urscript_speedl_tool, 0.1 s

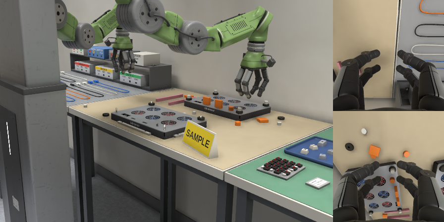R 304 272 1273, -3 100 6, -85 1 -52, 34, tips 19 -25 147, 18 25 146, -18 25 147, -18 -25 146. L -192 247 1625, 0 100 0, -66 0 76, 35, tips 19 25 147, 18 -25 146, -18 -25 147, -18 25 147. Base. Camera 382, 0 26 97, 100 -1 0

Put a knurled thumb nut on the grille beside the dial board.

speedl(in_tool([0.005, -0.006, 0.005, 0.00, 0.00, 0.00]), a=5) # right
rq_move(186) # right
set_thumb([0.000, 0.000, 0.000]) # right
set_index([0.000, 0.000, 0.000]) # right
set_middle([0.000, 0.000, 0.000]) # right
set_ring([0.000, 0.000, 0.000]) # right
speedl(in_tool([-0.005, -0.006, 0.000, 0.00, 0.00, 0.00]), a=5) # left
rq_move(185) # left
set_thumb([0.000, 0.000, 0.000]) # left
set_index([0.000, 0.000, 0.000]) # left
set_middle([0.000, 0.000, 0.000]) # left
set_ring([0.000, 0.000, 0.000]) # left
set_base([0.216, -0.084, 0.01])
